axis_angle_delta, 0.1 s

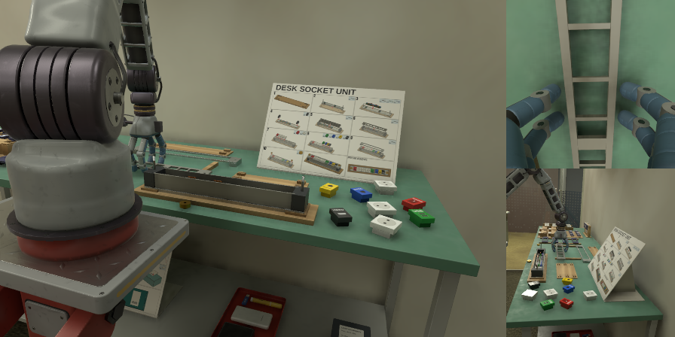R 759 208 21, 0 0 -100, 100 1 0, 65, tips 18 -40 146, 18 41 146, -18 40 146, -18 -41 147. Base. Camera -65 -368 322, 91 27 -30, 30 -95 4

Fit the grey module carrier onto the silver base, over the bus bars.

position: 0.0 0.1 0.0; rotation: 0.39 -0.91 0.14 0.1; gripper: 6.4; thumb: 0.0 0.2 0.0; index: 0.0 -0.2 0.0; middle: 0.0 -0.2 0.0; ring: 0.0 0.2 0.0
